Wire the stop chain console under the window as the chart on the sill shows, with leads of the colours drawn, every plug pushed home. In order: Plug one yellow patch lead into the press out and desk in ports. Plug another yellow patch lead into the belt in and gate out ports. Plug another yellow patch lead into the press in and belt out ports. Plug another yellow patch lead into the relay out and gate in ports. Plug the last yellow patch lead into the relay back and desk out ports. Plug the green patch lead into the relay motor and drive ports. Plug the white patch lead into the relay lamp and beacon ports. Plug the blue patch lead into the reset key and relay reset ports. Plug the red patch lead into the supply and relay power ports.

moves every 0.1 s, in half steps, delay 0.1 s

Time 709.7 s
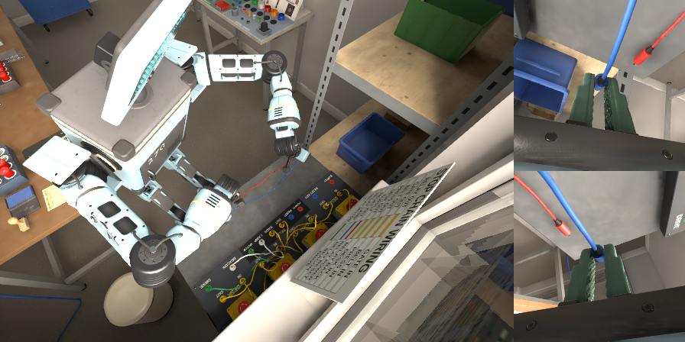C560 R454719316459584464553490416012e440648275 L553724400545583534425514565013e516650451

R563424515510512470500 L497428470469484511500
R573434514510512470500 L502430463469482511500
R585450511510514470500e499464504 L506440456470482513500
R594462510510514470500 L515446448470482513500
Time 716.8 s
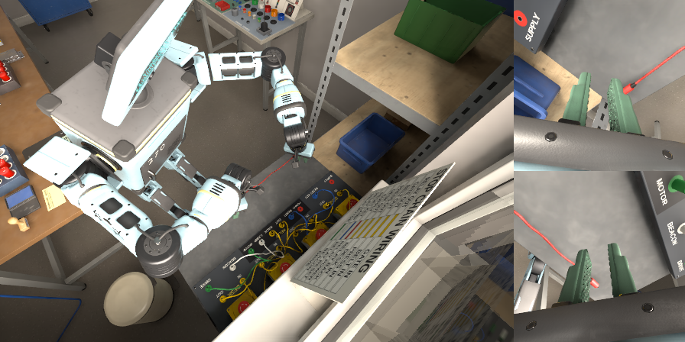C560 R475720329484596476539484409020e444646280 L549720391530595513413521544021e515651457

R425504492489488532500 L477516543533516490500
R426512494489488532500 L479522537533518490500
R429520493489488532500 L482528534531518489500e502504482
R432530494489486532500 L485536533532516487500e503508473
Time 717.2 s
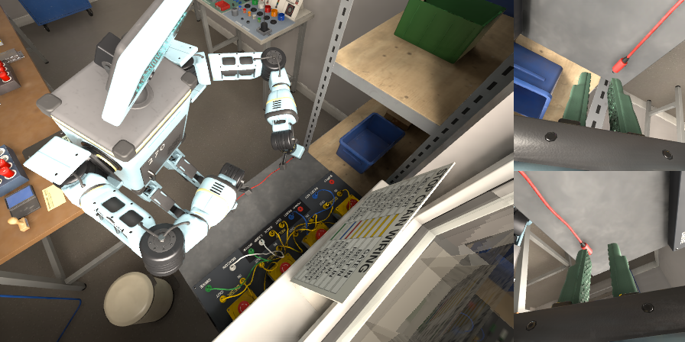C560 R459721327465587466550487414020e445647281 L544724400540587530421516559021e515651456

R438542496489486532500 L487540527534516488500
R447552495489488532500 L489546522533516490500
R455558496489488532500 L492546518531516489500
R465554499491490527500 L493540515527516490500
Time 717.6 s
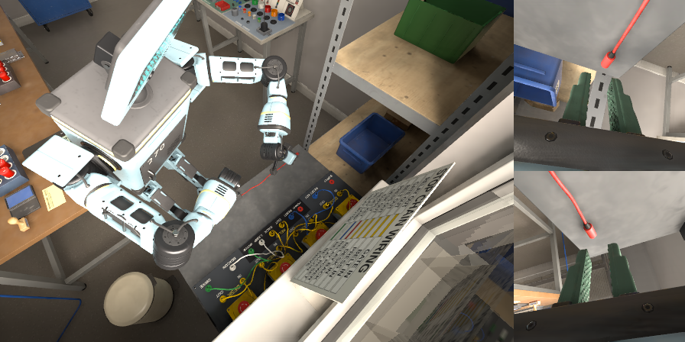C560 R447731326449574456560494421020e447655286 L542733406551574544430507571021e516654449

R473544499493492521500 L492532510522512492500
R485526499496494513500 L496518505512506496500
hold
hold
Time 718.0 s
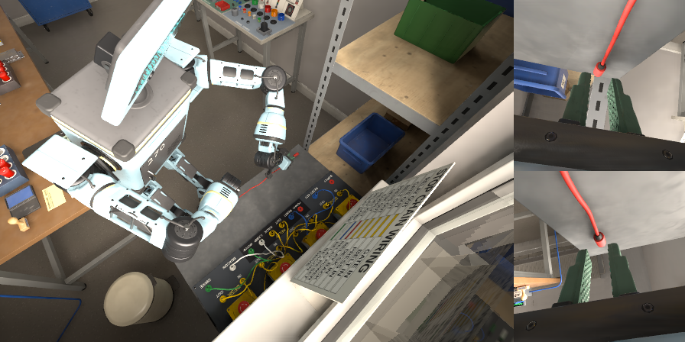C560 R442739326442564450565499424020e449665292 L541738408558565549435500576021e515659443

R489508488503502499500 L515510513502502501500
R476518477503504499500 L528518524
R471522473 L533524528
R473522479e489504482 L528524524
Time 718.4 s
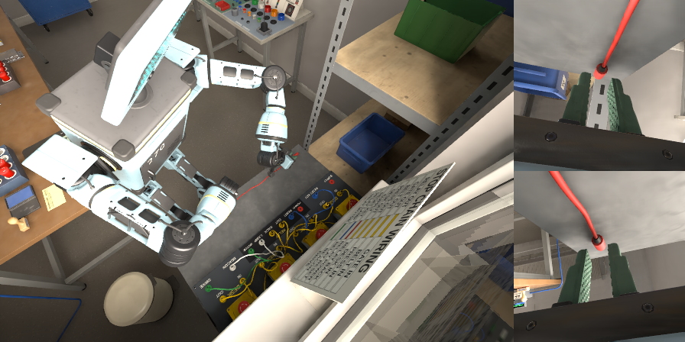C560 R439741323441565451564500423020e447666289 L544741411558564550436499577021e515660445

R480522485 L519522519
R489518490 L509516509
L505508504
L502504501
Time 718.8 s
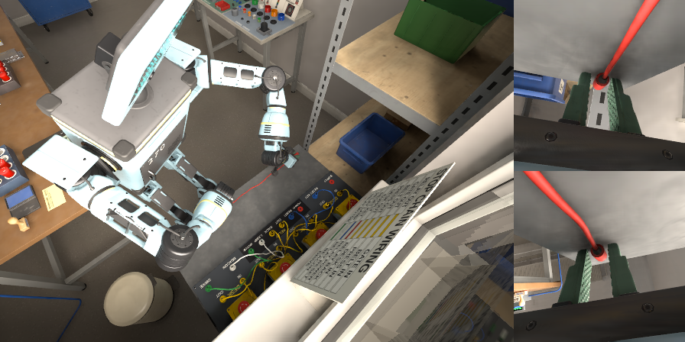C560 R435745320442565451564500423020e445667286 L548745414558564550436500576020e515662447

hold
R498502499500500500480 L500502500500500500480
hold
hold
R501504498
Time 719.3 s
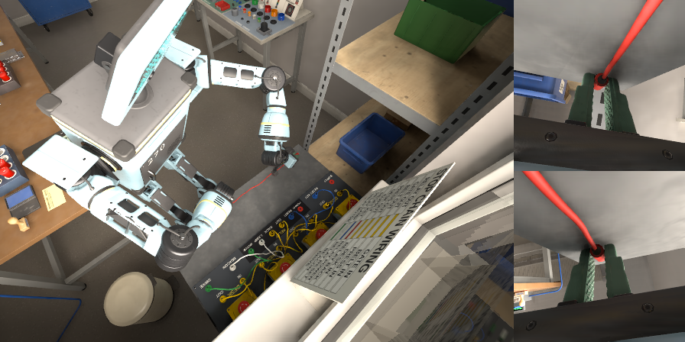C560 R435745320442565451564500423012e445667286 L548745414559564549436500577012e515662447

hold
hold
R510484501502504494500 L501488498494494500500
R523462506503506486500 L501470492485488499500e503478511
R534440511503510480500 L500450487477482499500e503466522
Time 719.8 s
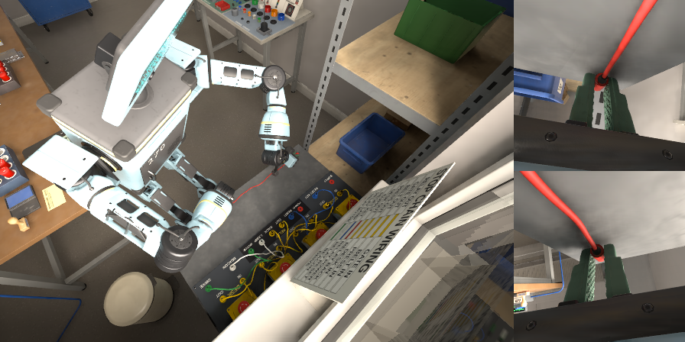C560 R436743320442567453562499422012e445666286 L548743414557566549434502575012e515662447

R537428515504512476500 L499442485473478499500e501466528
R539422515506514475500 L499438485473476499500
R541422516506514475500 L499436483471476499500
R542426514504514474500 L499440485471478499500
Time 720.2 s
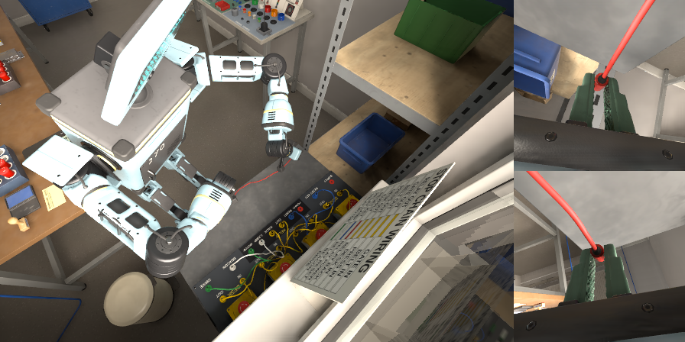C560 R445727323452578460554491416012e444654281 L548731410550575544423517561012e515654453

R546426513504512474500 L501438484471478499500
R551432513504512476500e494446494 L504440482473476499500
R559438513504514476500e496448499 L508440477473476499500
R568446512504514474500 L513444475471476499500
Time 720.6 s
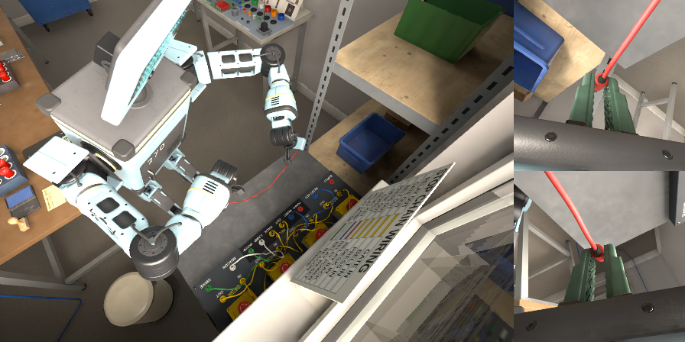C560 R455712326464587467543484411012e442642278 L548717407544583535414529542012e515649459

R574456512504512474500 L520448471471478499500
R581466510504512474500 L528452467472478497500
R586476508505514472500 L533458465472476497500e502486494
R589486506505514472500 L539468460471476499500e503488484
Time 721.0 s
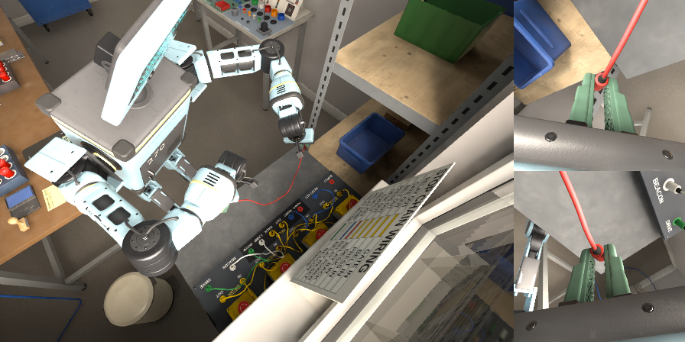C560 R471703329478594473531480407012e443635280 L553706400541588523409537520012e514646461

R589492506504512474500 L543474460471478499500
R589494506504512474500 L546482458471478499500
R587496506504512474500 L546492458471478499500
R589494504505512472500e513498519 L548490457472478497500
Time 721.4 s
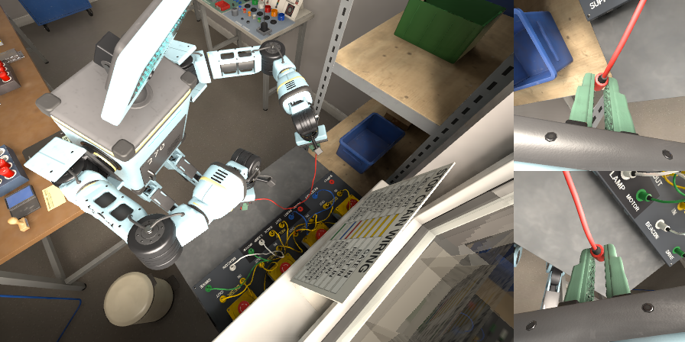C560 R490701330495597477517478404012e445635283 L562701391538592511408539495012e515645458

R589494506505512472500e514498521 L547490459472478497500
R589494506505512472500e515500524 L549492460472478497500
R589494506505512472500 L549492460472478497500
R589494504504514474500 L549494460472478497500
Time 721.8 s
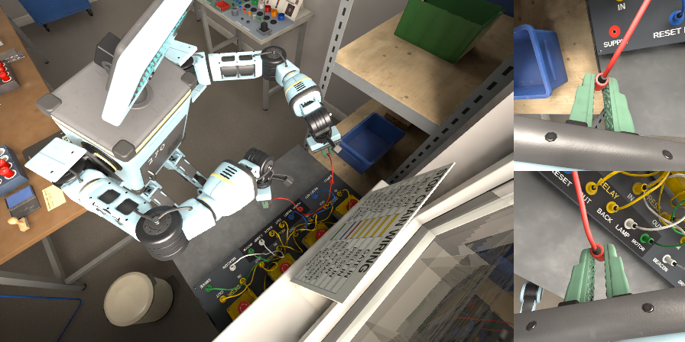C560 R510699331512597480504480402012e448635288 L573699382539592498411536472012e516647452

R589496506504514474500 L550498458471478499500
R589496506505512472500 L550502458471476499500e501508465
R589498506505512472500 L547508461472476497500
R589502506505512472500 L539524466472478497500
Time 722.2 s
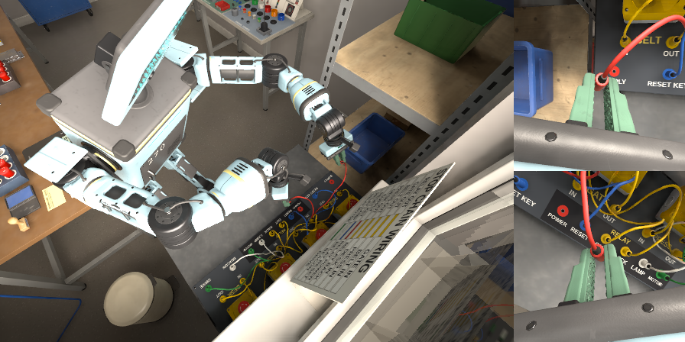C560 R529698332529594482490484402012e452637294 L584699373541590485418529450012e516649445

R585514509505512472500 L529544476472478497500
R576532513503512472500e518528542 L514558490472478497500
R560552516503514473500e513536538 L499562502469478498500
R532572517504514474500e506544519 L491564509469478498500
